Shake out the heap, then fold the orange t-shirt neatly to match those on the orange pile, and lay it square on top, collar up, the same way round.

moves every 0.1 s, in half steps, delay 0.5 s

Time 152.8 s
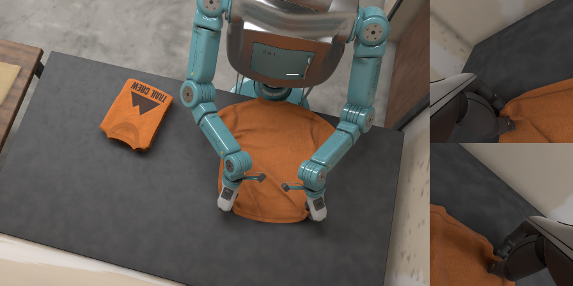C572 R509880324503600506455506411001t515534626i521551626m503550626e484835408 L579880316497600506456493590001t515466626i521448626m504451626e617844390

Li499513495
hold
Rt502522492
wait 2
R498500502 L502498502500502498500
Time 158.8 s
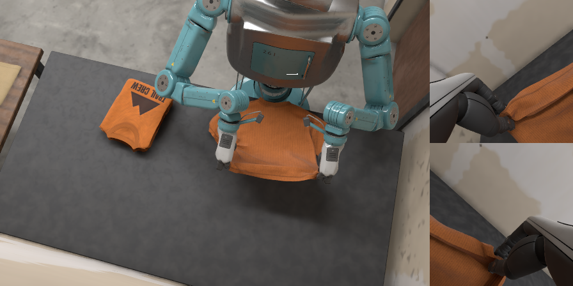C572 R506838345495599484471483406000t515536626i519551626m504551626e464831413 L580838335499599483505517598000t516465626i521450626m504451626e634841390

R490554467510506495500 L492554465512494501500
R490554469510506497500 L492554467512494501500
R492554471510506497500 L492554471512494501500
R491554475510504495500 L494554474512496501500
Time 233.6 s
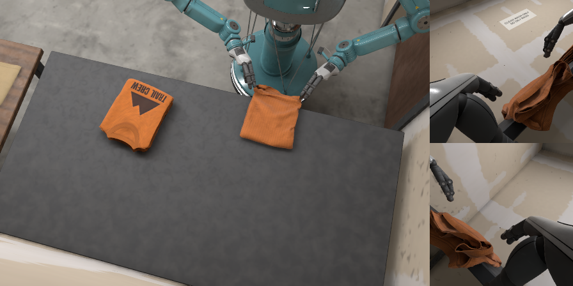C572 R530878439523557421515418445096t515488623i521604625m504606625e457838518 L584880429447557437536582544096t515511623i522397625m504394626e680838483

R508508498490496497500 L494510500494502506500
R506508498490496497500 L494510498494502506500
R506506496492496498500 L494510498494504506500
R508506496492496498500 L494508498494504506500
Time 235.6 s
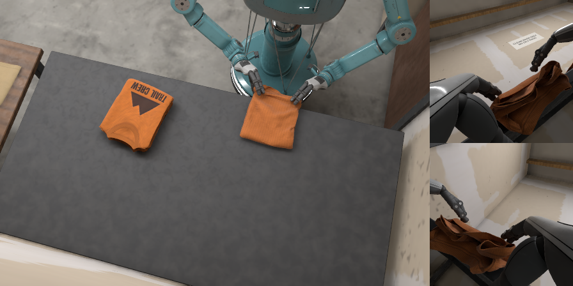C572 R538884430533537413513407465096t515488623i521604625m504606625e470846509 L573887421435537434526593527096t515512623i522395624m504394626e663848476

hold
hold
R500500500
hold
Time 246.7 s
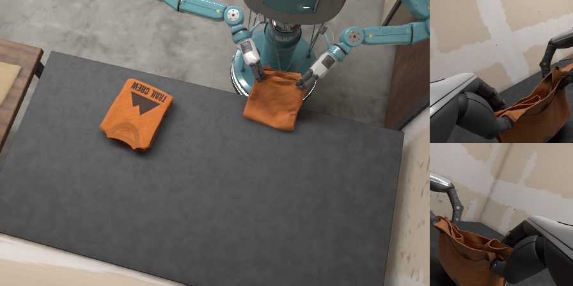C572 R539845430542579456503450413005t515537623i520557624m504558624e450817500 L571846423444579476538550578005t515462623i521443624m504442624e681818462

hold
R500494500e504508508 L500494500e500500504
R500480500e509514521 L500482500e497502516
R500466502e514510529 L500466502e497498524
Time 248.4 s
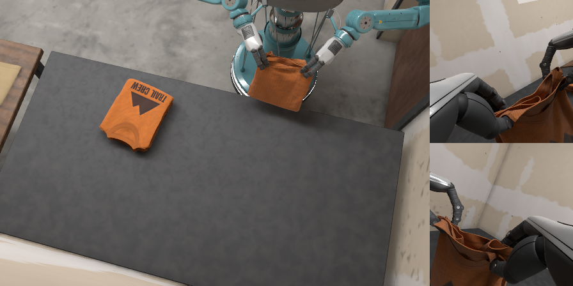C572 R539822430543580457503452413005t515537623i520557624m504558624e457812511 L571823423443579478538549579005t515462623i521443624m504442624e678809470

Re519506517 L500492500500500500500e491504519
L500500500e495508510
Le500504502
hold
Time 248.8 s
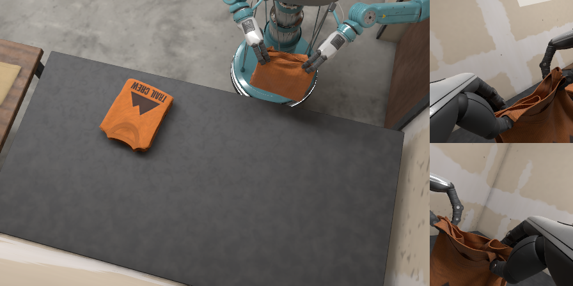C572 R539814430543580457503452412005t515537623i520557624m504558624e460807514 L571814423443579478538549579005t515462623i521443624m504442624e677804474

hold
hold
hold
hold
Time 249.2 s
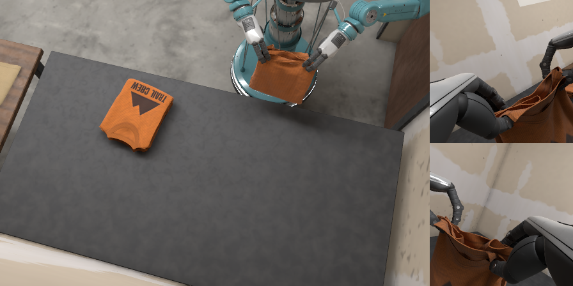C572 R539812430543580457503452412005t515537623i520557624m504558624e464807517 L571813423444580478538548579005t515462623i521443624m504442624e675804478

hold
hold
hold
hold
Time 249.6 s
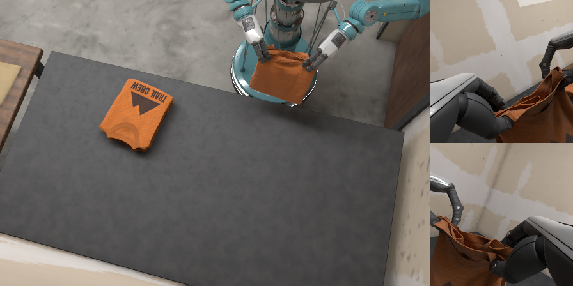C572 R539812430543580457502452413005t515537623i520557624m504558624e464807517 L571812423444580478538548579005t515462623i521443624m504442624e675804478

hold
hold
hold
hold
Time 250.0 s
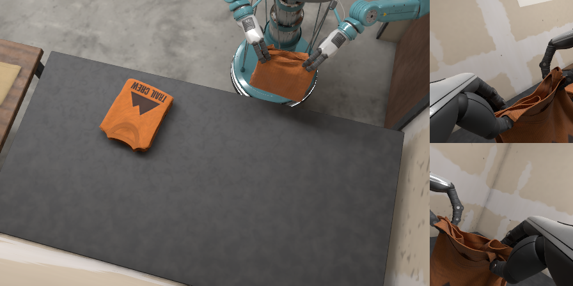C572 R539812430543580457502452413005t515537623i520557624m504558624e464807517 L571812423444580478538548579005t515462623i521443624m504442624e675804478

hold
hold
hold
hold
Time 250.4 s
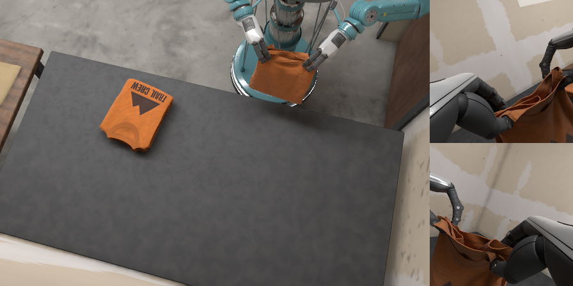C572 R539812430543580457502452413005t515537623i520557624m504558624e464807517 L571812423444580478538548579005t515462623i521443624m504442624e675804478

B502497499
B505490496
B510482493
B515474491
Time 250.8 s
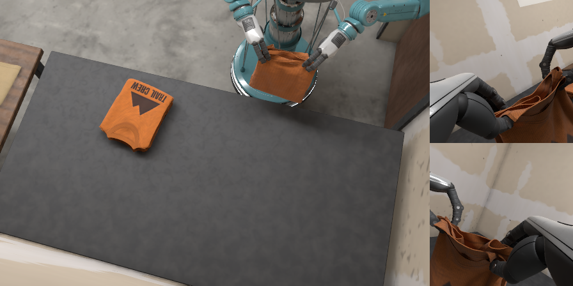C572 R539812430543580457502452413005t515537623i520557624m504558624e464807517 L571812423444580478538548579005t515462623i521443624m504442624e675804478

B519466488
B522460486
B525455484
B528450482
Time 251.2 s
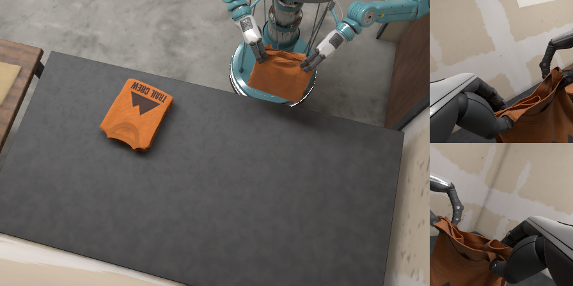C572 R536812429542580457502452413005t515537623i520557624m504558624e462807517 L568812422443580479538549579005t515462623i521443624m504442624e672804476

B530446480
B531443479
B532442479
B532441479
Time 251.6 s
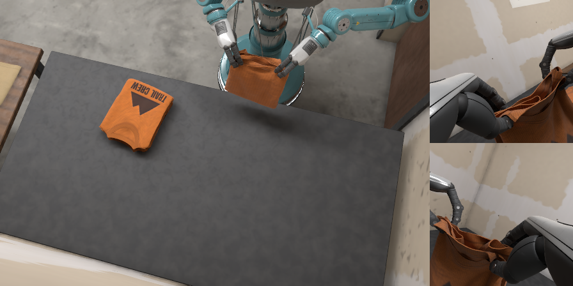C572 R514812426541580455498452413005t515537623i520557624m504558624e445807516 L546812417443580481541548577004t515462623i521443624m504442624e654804468

R500500500 B531442479
B530444480
B529447481
B527452482
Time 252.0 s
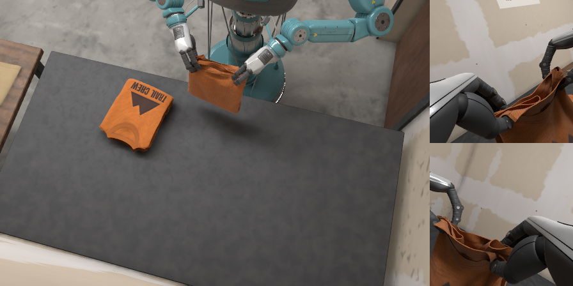C572 R480812422538580453493452413005t515537623i520557624m504558624e418807516 L511812411442580485546548574004t516462623i521443624m504442624e624804456

B524457484
B521463486
B517469489
B513476491
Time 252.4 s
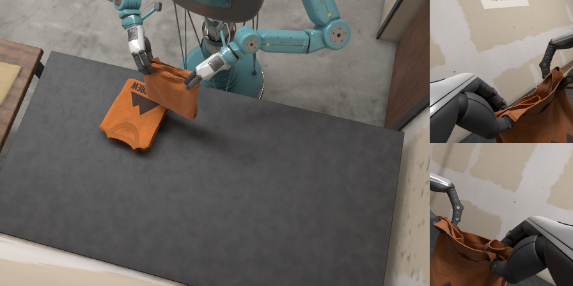C572 R444812420535580450487452413005t515537623i520557624m504558624e389807519 L475812407441580488551548571004t516462623i521443624m504442624e590804444

B509484494
B505493497
hold
hold
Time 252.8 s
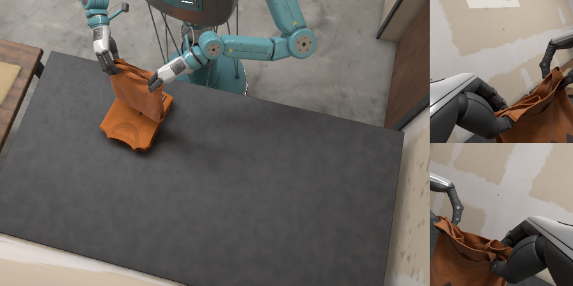C572 R418812420533580449483452414005t515537623i520557624m504558624e366807521 L448812406440580491554548569004t516462623i521443624m504442624e563804437

hold
hold
hold
hold
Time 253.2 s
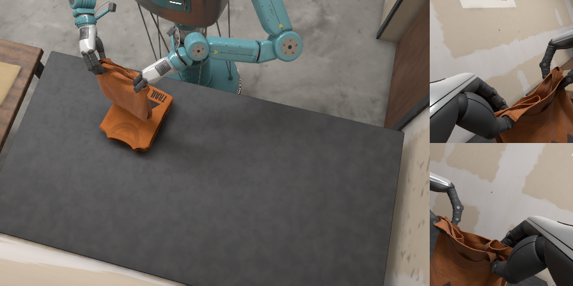C572 R410812420532580448482452414005t515537623i520557624m504558624e357807523 L439812406440580492556548568004t516462623i521443624m504442624e553804434

R502500500 L502500502
R506500506504500498500 L506500506504500498500
R511500515508498494500 L513500513508498494500
R521500521513498491500 L521498521513498491500
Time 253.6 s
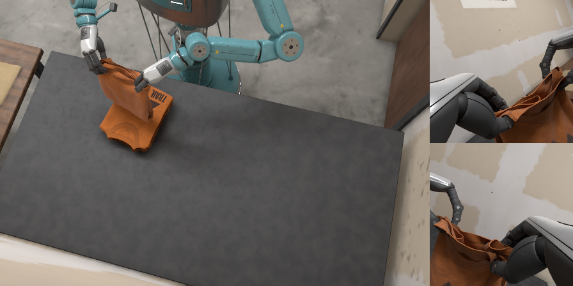C572 R410812420532580448482452414005t515537623i520557624m504558624e358807523 L440812406440580492555548568004t516462623i521443624m504442624e553804434

R525504526517498489500 L526498528517496487500
R526504528519496487500 L526498528519496487500t501485494
R522506527519496487500 L524500528519496487500
R520508527521496487500 L520500527519496487500
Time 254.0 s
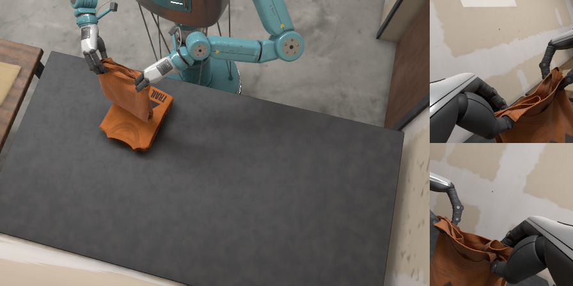C572 R411812421533580450481453413005t515537623i520557624m504558624e358807523 L441812407441580494556546569004t516462623i521443624m504442624e554803434

R519508525521498487500 L518500527519498487500
R515508525519498489500 L517502525519498487500
R513510525519498489500 L515504523521500489500
R511514523521500491500 L511510523521500489500
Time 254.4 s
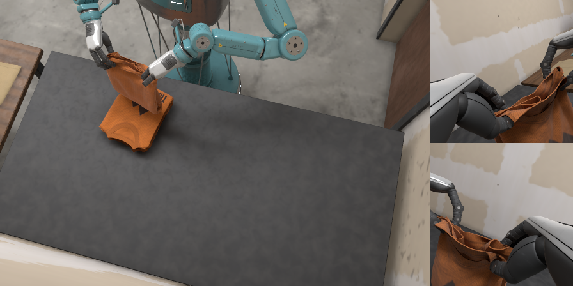C572 R417813428542583462480468408005t515537623i520557624m504558624e357807522 L447812413449586503557531576004t515462623i521443624m504442624e556800433

R511516521521500491500 L511514521521500489500
R509514517519500491500 L509516519519500491500
R505512514516500493500 L507514514514500493500
R503510510512500495500 L503512510512500495500
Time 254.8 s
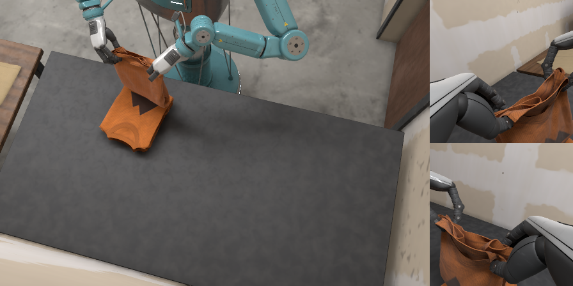C572 R421815433548583473479481404005t515537623i520557624m504558624e357806521 L451813419456589513558517580004t515462623i521444624m504442624e556798432

R502508508508500496500 L502510506508500496500
hold
hold
R500500500
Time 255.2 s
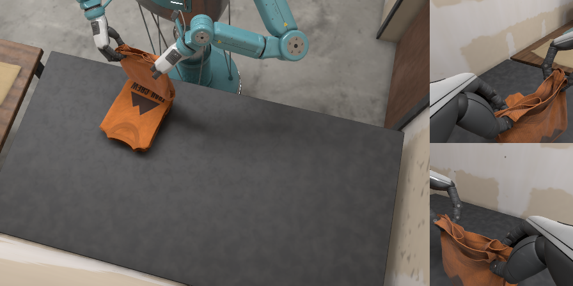C572 R423818438554583485478496402005t515537623i520557624m504558624e357806521 L453816423462589526558501581004t515462623i521444624m504442624e556798430

hold
hold
R498506496502500498500 L496506496502500500500
R494510492 L494512492504500498500
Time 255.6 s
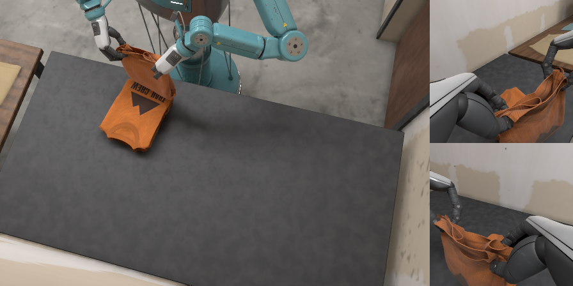C572 R423820439556582489478501402005t515537623i520557624m504558624e357806521 L453817425464588530558496581004t515462623i521444624m504442624e555798430

R491514485504500498500 L491516485506502498500
R487516479506498498500 L487516477506502496500
R484516469508498496500 L484514467506500496500
R480514461506500496500 L480512459506500496500
R481512457506502496500 L479514455508500496500
R480514459508500496500 L481516455508500496500
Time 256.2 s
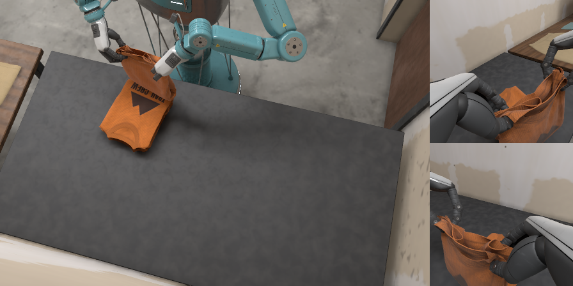C572 R422821437557582490478503402005t515537623i520557624m504558624e357806521 L452820423465588533559494581004t515462623i521444624m504442624e554799430

R480518459508500496500 L481518457506500496500
R480520461506500496500 L480520459506500496500
R482524461506500498500e504492474 L480524461506500496500
R482526463508500498500 L482526461506500498500
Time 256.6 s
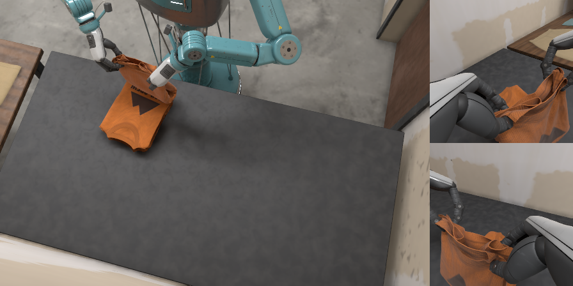C572 R419824431558581494479508403005t515537623i520557624m504558624e357805517 L449822417467587537559488580004t515462623i521444624m504442624e550799428

R482526463508502496500 L482528461506498496500
R482528465506502496500 L484530463508498496500
R484530467506500496500 L482532465508500496500
R484530467508500496500 L484532465506500496500
